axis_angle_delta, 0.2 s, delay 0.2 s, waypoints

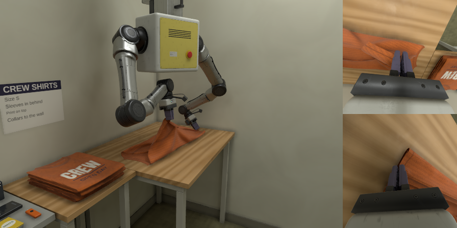R 180 -450 813, -58 -21 -78, -77 46 44, 3. L -43 25 1008, -15 -6 -99, -29 96 -1, 5. Base. Camera -979 863 1302, 72 -66 -21, -67 -74 1

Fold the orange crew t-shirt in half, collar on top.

right position: 0.0 0.0 0.0; rotation: -0.29 -0.96 -0.03 0.3; gripper: 0.4
left position: -5.0 -1.7 -1.7; rotation: 0.25 -0.93 0.25 0.4; gripper: 0.4
base: 0.0 0.0 0.0
